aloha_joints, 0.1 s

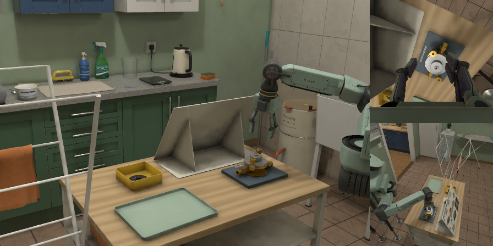R joints 90 113 -72 105 -68 95 114, 627 -241 162, 11 -5 -99, -99 5 -11, 67. Torso joints 618. Base. Camera 95 1178 681, 50 -81 -31, -85 -53 3
[1.566, 1.970, -1.256, 1.831, -1.186, 1.664, 1.985, 0.56, 0.618, 0.000, 0.000, 0.000]

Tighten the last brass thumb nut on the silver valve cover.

[1.610, 1.939, -1.119, 1.898, -1.262, 1.684, 1.597, 0.89, 0.617, 0.000, 0.000, 0.000]
